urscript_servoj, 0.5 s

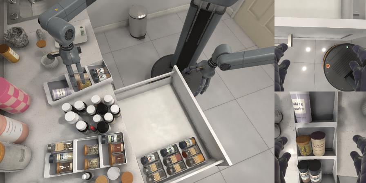R joints 51 53 -37 59 -125 86 -58, 726 -537 1024, 14 -11 -98, -62 -79 0, 151, tips 22 -88 176, 22 88 176, -22 87 176, -22 -88 176. L joints 71 59 -114 121 -135 46 -55, 400 98 843, 24 -24 -94, -70 -71 0, 151, tips 22 88 176, 22 -88 176, -22 -88 176, -22 88 176. Torso joints 786. Camera 1009 -23 1755, -39 -18 -90, -42 91 0
servoj([0.8962, 0.9243, -0.6482, 1.0260, -2.1824, 1.4985, -1.0119]) # right
rq_move(0) # right
set_thumb([0.022, -0.088, 0.176]) # right
set_index([0.022, 0.088, 0.176]) # right
set_middle([-0.022, 0.087, 0.176]) # right
set_ring([-0.022, -0.088, 0.176]) # right
servoj([1.2369, 1.0223, -1.9837, 2.1075, -2.3486, 0.7944, -0.9587]) # left
rq_move(0) # left
set_thumb([0.022, 0.088, 0.176]) # left
set_index([0.022, -0.088, 0.176]) # left
set_middle([-0.022, -0.088, 0.176]) # left
set_ring([-0.022, 0.088, 0.176]) # left
set_torso([0.786])

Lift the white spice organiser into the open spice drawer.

servoj([0.9188, 0.9013, -0.6523, 0.9926, -2.1746, 1.5365, -1.0242]) # right
rq_move(1) # right
set_thumb([0.022, -0.088, 0.175]) # right
set_middle([-0.022, 0.088, 0.176]) # right
set_ring([-0.022, -0.087, 0.176]) # right
servoj([1.2370, 1.0225, -1.9838, 2.1070, -2.3477, 0.7936, -0.9594]) # left
